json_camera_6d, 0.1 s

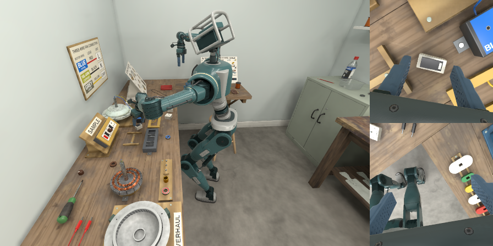R -32 -516 1452, 0 84 54, 28 -52 81, 110. L -317 -5 1152, -27 71 65, 63 -38 68, 59. Base. Camera 675, 0 -84 -54
{"right": {"position": [-0.032, -0.516, 1.452], "rotation": [-0.961, -0.149, 0.234, 0.277, -0.522, 0.806], "gripper": 0.110}, "left": {"position": [-0.317, -0.005, 1.152], "rotation": [-0.731, -0.591, 0.341, 0.626, -0.383, 0.679], "gripper": 0.059}, "base": [0.000, 0.000, 0.000]}

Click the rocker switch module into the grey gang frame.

{"right": {"position": [-0.032, -0.516, 1.452], "rotation": [-0.961, -0.150, 0.234, 0.277, -0.522, 0.807], "gripper": 0.110}, "left": {"position": [-0.319, -0.011, 1.151], "rotation": [-0.753, -0.474, 0.456, 0.645, -0.392, 0.656], "gripper": 0.059}, "base": [0.000, 0.000, 0.000]}
